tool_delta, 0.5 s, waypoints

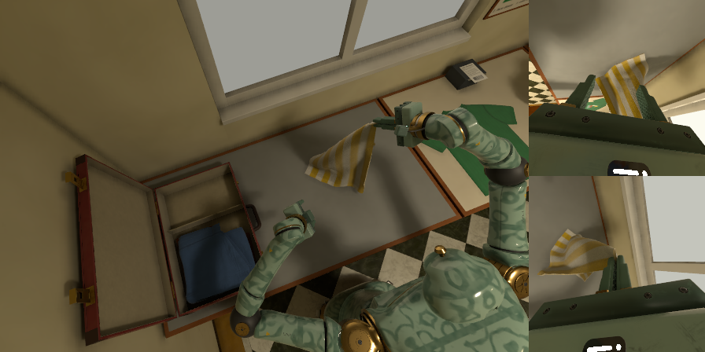R 295 656 460, -52 64 57, -24 -75 62, 3. L 84 883 250, 33 79 51, -47 -33 82, 70. Base. Camera 1110, -7 91 41, 100 7 0

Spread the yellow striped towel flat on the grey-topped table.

R505518455498496500497 L461493487497474481500 B500500500
